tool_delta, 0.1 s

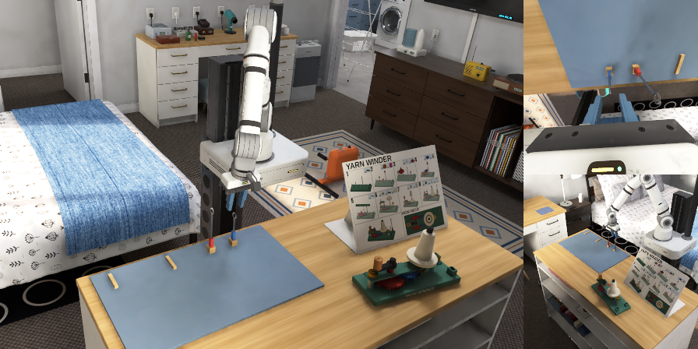R -22 792 1283, -12 98 17, -83 -1 -55, 31. Base. Camera 1811, 4 47 88, 100 -8 0

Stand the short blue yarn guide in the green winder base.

R506499525500500499500 B500500500
